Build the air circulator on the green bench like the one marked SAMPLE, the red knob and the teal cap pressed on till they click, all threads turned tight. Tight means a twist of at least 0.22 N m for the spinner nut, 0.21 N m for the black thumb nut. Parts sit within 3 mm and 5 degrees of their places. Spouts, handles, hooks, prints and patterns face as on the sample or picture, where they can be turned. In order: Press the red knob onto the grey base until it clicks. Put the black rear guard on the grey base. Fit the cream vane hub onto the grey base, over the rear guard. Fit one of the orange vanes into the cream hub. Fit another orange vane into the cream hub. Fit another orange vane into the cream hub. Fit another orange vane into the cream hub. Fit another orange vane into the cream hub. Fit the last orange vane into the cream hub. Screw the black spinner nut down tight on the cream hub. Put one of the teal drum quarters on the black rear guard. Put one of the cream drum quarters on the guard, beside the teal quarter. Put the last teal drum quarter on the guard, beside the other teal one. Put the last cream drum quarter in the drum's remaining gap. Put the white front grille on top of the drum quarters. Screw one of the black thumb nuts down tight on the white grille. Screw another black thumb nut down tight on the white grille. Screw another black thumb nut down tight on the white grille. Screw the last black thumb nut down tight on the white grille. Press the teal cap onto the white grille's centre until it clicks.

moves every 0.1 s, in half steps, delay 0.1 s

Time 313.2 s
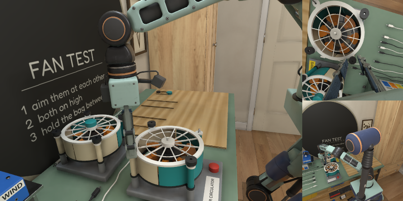C521 R483571358500600499517499402039e569481359

R500500500500432500500
R500500500500406500500
R500500500500392500500
R500500500500390500500
R500500500500390500500
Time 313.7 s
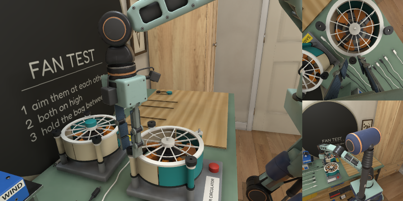C521 R483571358500600500588500452038e568479364

R500500500500390500500
R500500500500390500500
R500500500500390500500
R500500500500388500500
R500500500498390499500
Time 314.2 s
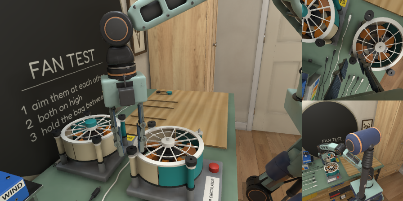C521 R483571358500600500590500544038e566477371

R500500500498388499500
R500500500500388500500
R500500500500392500500
R500500500500392500500e497498517
R500500500500388500500
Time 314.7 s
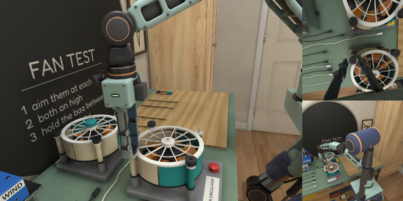C521 R483571358500600500506500600038e565476377

R500500500500390500500
R500500500500390500500
R500500500498388499500
R500500500498388499500
R499500502500392500500
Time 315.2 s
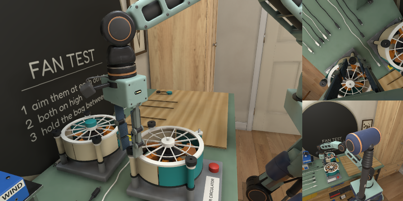C521 R483571358500600500416500554039e563476384

R500500500500390500500
R501500498500396500500
R500500500500418500500
R500500500500444500461
R500500500500472500500
